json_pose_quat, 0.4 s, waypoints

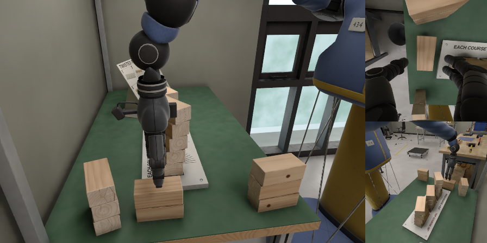R 874 85 156, -1 -1 -100, -17 -98 1, 86, tips 0 -55 177, 15 53 178, -15 54 178. Base. Camera 961 539 486, -29 -86 -43, -95 32 0
{"arm": {"position": [0.874, 0.085, 0.156], "rotation": [0.006, 0.996, -0.087, -0.005], "gripper": 0.086, "thumb": [0.000, -0.055, 0.177], "index": [0.015, 0.053, 0.178], "middle": [-0.015, 0.054, 0.178]}, "base": [0.000, 0.000, 0.000]}

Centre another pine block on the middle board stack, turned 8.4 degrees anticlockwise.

{"arm": {"position": [0.875, 0.087, 0.136], "rotation": [0.004, 0.996, -0.087, -0.001], "index": [0.015, 0.054, 0.178], "middle": [-0.015, 0.055, 0.178]}, "base": [0.000, 0.001, -0.001]}
